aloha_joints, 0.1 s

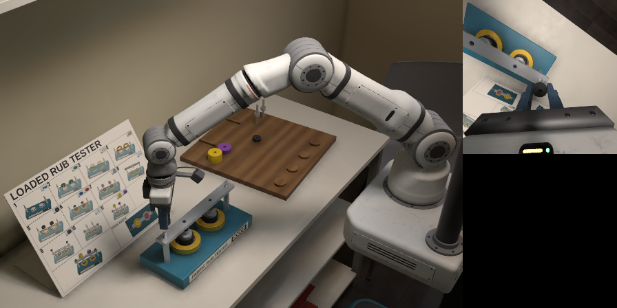R joints -47 49 74 0 57 -168, 509 482 185, 0 0 -100, -57 82 0, 29. Torso joints 537. Base. Camera -286 1307 1203, 47 -66 -58, -81 -59 1
[-0.821, 0.858, 1.292, -0.002, 0.991, -2.928, 0.26, 0.537, 0.000, 0.000, 0.000]

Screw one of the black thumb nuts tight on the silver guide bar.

[-0.823, 0.865, 1.291, -0.003, 0.985, -2.926, 0.18, 0.537, 0.000, 0.000, 0.000]
